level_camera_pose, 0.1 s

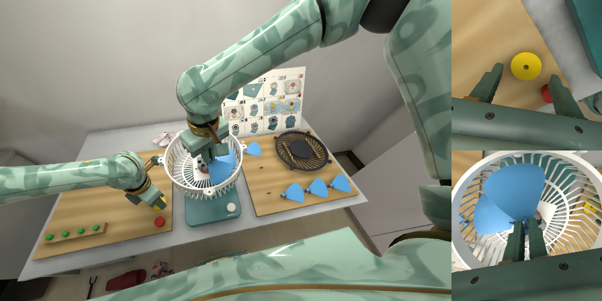R -48 359 248, 0 100 0, -75 -1 -66, 8. L -246 524 184, 0 100 0, 82 0 -57, 66. Base. Camera 1367, 0 79 61, 100 0 0
R488590312500600500425499434008 L438631296500600500582500443066 B500500500

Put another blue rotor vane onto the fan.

R488592312500600500425499434000
